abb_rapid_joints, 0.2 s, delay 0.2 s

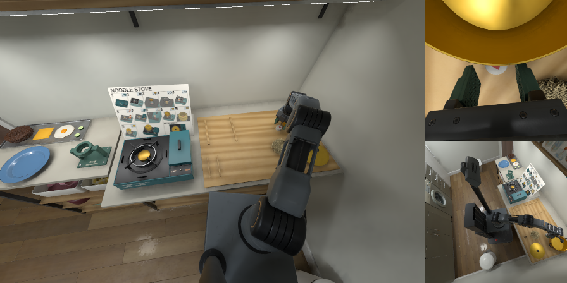R joints 21 62 58 0 60 26, 624 -211 56, 0 0 -100, -72 -69 0, 52. Torso joints 478. Base. Camera 12 171 715, 57 4 -82, 7 -100 0
MoveAbsJ [20.5,61.6,58.2,-0.2,60.4,25.7], vmax, fine, tool0;
g_MoveTo 52.2;
Set_torso [478.2];
Set_base [0.0,0.0,0.0];

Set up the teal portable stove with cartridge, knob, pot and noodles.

MoveAbsJ [20.4,64.4,57.8,-0.2,57.9,25.3], vmax, fine, tool0;
Set_base [0.1,0.0,0.0];
